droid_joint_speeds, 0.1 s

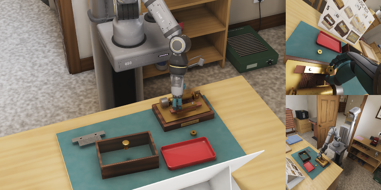R joints 13 28 27 106 -51 40 81, 518 40 97, -15 11 -98, 81 -56 -18, 28, tips 12 19 104, 21 60 105, 5 60 105. Torso joints 558. Base. Camera 1693 -471 1221, -73 23 -65, 33 94 -3

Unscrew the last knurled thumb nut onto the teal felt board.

[-0.43, 0.56, -0.26, -0.91, 0.56, 1.27, 1.52, 0.65, 0.000, 0.000, 0.000, 0.000, 0.000, 0.000, 0.000, 0.000, 0.000, -0.001, 0.000, 0.000, 0.00]
